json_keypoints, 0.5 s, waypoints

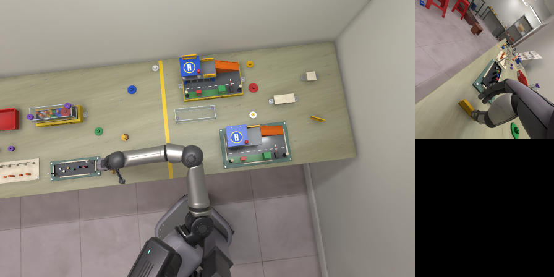R 531 -38 46, 0 0 -100, 67 74 0, 23, tips 13 21 105, 20 57 106, 5 57 105, -8 34 56. Base. Camera 153 -302 1319, 12 -11 -99, -72 -70 0
{"arm": {"points": [531.1, -38.2, 166.2, 516.2, -53.9, 46.2, 545.1, -22.0, 46.2], "thumb": [12.8, 21.5, 104.5], "index": [19.6, 57.1, 105.6], "middle": [5.4, 57.2, 105.4], "ring": [-8.4, 33.8, 55.7]}, "base": [0.0, 0.0, 0.000]}

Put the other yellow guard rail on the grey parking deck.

{"arm": {"points": [530.2, -39.2, 164.7, 515.5, -54.9, 44.7, 544.5, -22.9, 44.7], "thumb": [12.2, 20.8, 104.4], "index": [19.6, 56.6, 105.6], "middle": [5.4, 58.2, 105.0], "ring": [-8.4, 33.8, 55.0]}, "base": [0.0, -0.1, 0.000]}
